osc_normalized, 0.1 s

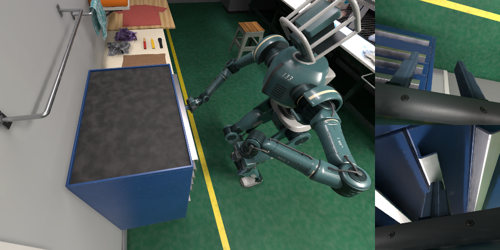R 552 -239 639, 92 35 -19, -20 -2 -98, 0. L 386 322 858, 8 0 -100, 0 100 0, 59. Base. Camera 712 651 1639, -15 -60 -79, -98 19 4

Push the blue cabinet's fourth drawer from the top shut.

[-0.022, -0.006, 0.001, 0.000, 0.000, 0.000, 1.00, 0.000, 0.000, 0.000, 0.000, 0.000, 0.000, -0.08, 0.000, 0.000, 0.000]
